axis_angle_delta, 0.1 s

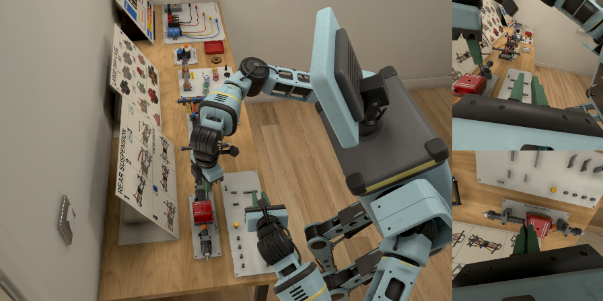R 564 -27 149, 1 0 -100, -44 90 0, 2. L 419 57 188, 1 -96 -28, -100 -1 -1, 16. Base. Camera 603 755 1147, -8 -68 -73, -99 12 0

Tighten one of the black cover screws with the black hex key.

right position: -0.1 -0.1 -0.1; rotation: 0.00 0.00 -1.00 27.3; gripper: 0.0
left position: 0.0 0.0 0.0
base: 0.0 0.0 0.0
